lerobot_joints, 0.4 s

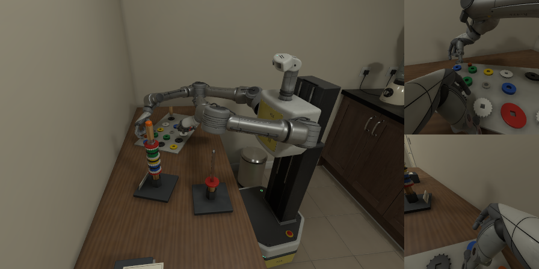R joints 69 59 -59 78 110 -53 9, 760 -237 64, -22 46 -86, 90 43 0, 31, tips 14 18 123, 17 83 125, 7 47 80, -11 43 72. L joints 103 14 -83 93 -126 65 -55, 520 -270 63, 1 -48 -88, -100 -3 1, 34, tips 14 -16 125, 16 -85 126, 6 -47 80, -11 -43 72. Torso joints 564. Base. Camera 691 834 710, -21 -83 -52, -97 23 2
{"right_j1.pos": 68.9, "right_j2.pos": 58.8, "right_j3.pos": -58.7, "right_j4.pos": 78.1, "right_j5.pos": 110.2, "right_j6.pos": -53.2, "right_j7.pos": 9.1, "right_grip.pos": 30, "right_thumb_x.pos": 14.2, "right_thumb_y.pos": 17.6, "right_thumb_z.pos": 123.0, "right_index_x.pos": 16.5, "right_index_y.pos": 83.4, "right_index_z.pos": 124.7, "right_middle_x.pos": 6.7, "right_middle_y.pos": 46.9, "right_middle_z.pos": 79.8, "right_ring_x.pos": -10.6, "right_ring_y.pos": 43.2, "right_ring_z.pos": 71.6, "left_j1.pos": 102.6, "left_j2.pos": 13.6, "left_j3.pos": -83.0, "left_j4.pos": 92.6, "left_j5.pos": -125.5, "left_j6.pos": 65.1, "left_j7.pos": -55.5, "left_grip.pos": 32, "left_thumb_x.pos": 13.8, "left_thumb_y.pos": -16.2, "left_thumb_z.pos": 124.5, "left_index_x.pos": 16.2, "left_index_y.pos": -85.1, "left_index_z.pos": 126.1, "left_middle_x.pos": 6.3, "left_middle_y.pos": -46.8, "left_middle_z.pos": 80.1, "left_ring_x.pos": -10.8, "left_ring_y.pos": -43.4, "left_ring_z.pos": 71.6, "t1.pos": 564.1, "forward.pos": 0.0, "left.pos": 0.0, "turn_left.pos": 0.0}

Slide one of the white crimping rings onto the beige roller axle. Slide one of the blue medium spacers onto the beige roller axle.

{"right_j1.pos": 68.4, "right_j2.pos": 58.3, "right_j3.pos": -59.8, "right_j4.pos": 74.2, "right_j5.pos": 111.3, "right_j6.pos": -52.8, "right_j7.pos": 5.9, "right_grip.pos": 30, "right_thumb_x.pos": 14.0, "right_thumb_y.pos": 17.8, "right_thumb_z.pos": 122.9, "right_index_x.pos": 16.5, "right_index_y.pos": 83.9, "right_index_z.pos": 124.1, "right_middle_x.pos": 6.7, "right_middle_y.pos": 46.8, "right_middle_z.pos": 79.6, "right_ring_x.pos": -10.6, "right_ring_y.pos": 43.2, "right_ring_z.pos": 71.7, "left_j1.pos": 101.1, "left_j2.pos": 9.9, "left_j3.pos": -83.9, "left_j4.pos": 87.7, "left_j5.pos": -128.3, "left_j6.pos": 63.4, "left_j7.pos": -54.9, "left_grip.pos": 32, "left_thumb_x.pos": 13.8, "left_thumb_y.pos": -16.1, "left_thumb_z.pos": 125.3, "left_index_x.pos": 16.6, "left_index_y.pos": -85.0, "left_index_z.pos": 126.6, "left_middle_x.pos": 6.3, "left_middle_y.pos": -46.8, "left_middle_z.pos": 80.1, "left_ring_x.pos": -11.1, "left_ring_y.pos": -43.2, "left_ring_z.pos": 71.8, "t1.pos": 563.0, "forward.pos": 0.1, "left.pos": -0.1, "turn_left.pos": 0.0}
